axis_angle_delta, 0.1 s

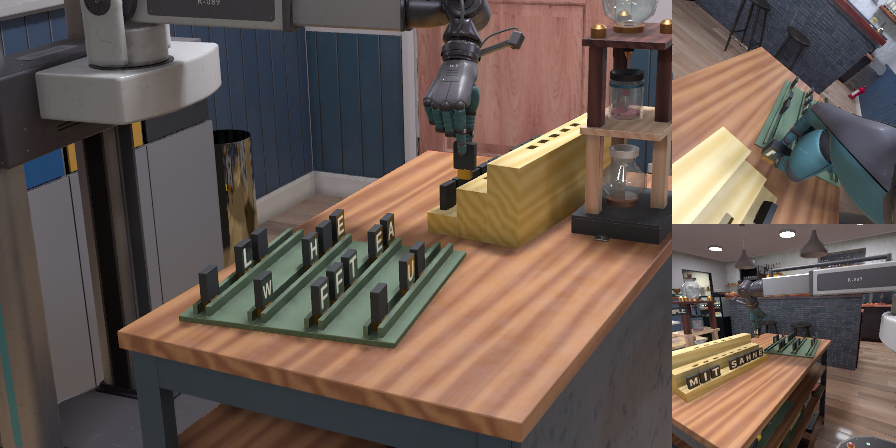R 736 -55 172, 8 7 -99, -4 -100 -7, 0, tips 15 40 121, 16 62 122, 7 32 71, -8 29 64, -17 31 57. Camera 1322 -1744 664, -42 85 -33, 90 42 -5

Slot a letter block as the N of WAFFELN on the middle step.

position: 0.2 2.8 0.0; rotation: -0.02 -0.02 1.00 24.0; thumb: 0.2 1.4 -0.6; index: 0.2 -1.4 -0.4; middle: 0.0 0.0 0.0; ring: 0.0 0.0 -0.1; little: 0.0 0.0 0.1
